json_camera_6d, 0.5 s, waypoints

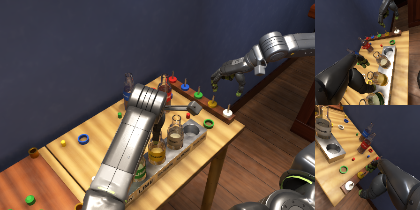R 249 -53 1011, 0 73 69, -92 -27 28, 67, tips 15 6 124, 23 88 126, 6 88 126, -10 40 66, -21 39 60. L -2 68 793, -1 73 69, -5 68 -73, 64, tips 15 -7 125, 24 -85 126, 7 -86 126, -10 -41 59, -22 -40 54. Base. Camera 775, 0 -73 -69
{"right": {"position": [0.249, -0.053, 1.011], "rotation": [-0.391, 0.631, -0.670, -0.920, -0.270, 0.283], "gripper": 0.067, "thumb": [0.015, 0.006, 0.124], "index": [0.023, 0.088, 0.126], "middle": [0.006, 0.088, 0.126], "ring": [-0.010, 0.040, 0.066], "little": [-0.021, 0.039, 0.060]}, "left": {"position": [-0.002, 0.068, 0.793], "rotation": [0.999, 0.037, -0.032, -0.049, 0.685, -0.727], "gripper": 0.064, "thumb": [0.015, -0.007, 0.125], "index": [0.024, -0.085, 0.126], "middle": [0.007, -0.086, 0.126], "ring": [-0.010, -0.041, 0.059], "little": [-0.022, -0.040, 0.054]}, "base": [0.000, 0.000, 0.000]}

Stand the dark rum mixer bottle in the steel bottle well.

{"right": {"position": [0.248, -0.053, 1.011], "rotation": [-0.391, 0.631, -0.670, -0.920, -0.270, 0.283], "gripper": 0.067, "thumb": [0.015, 0.006, 0.124], "index": [0.023, 0.087, 0.126], "middle": [0.006, 0.088, 0.126], "ring": [-0.010, 0.040, 0.066], "little": [-0.021, 0.039, 0.059]}, "left": {"position": [-0.035, -0.008, 0.840], "rotation": [0.997, 0.058, -0.054, -0.079, 0.681, -0.728], "gripper": 0.067, "thumb": [0.015, -0.006, 0.125], "index": [0.024, -0.088, 0.126], "middle": [0.007, -0.088, 0.126], "ring": [-0.010, -0.040, 0.065], "little": [-0.021, -0.039, 0.059]}, "base": [0.000, 0.000, 0.000]}
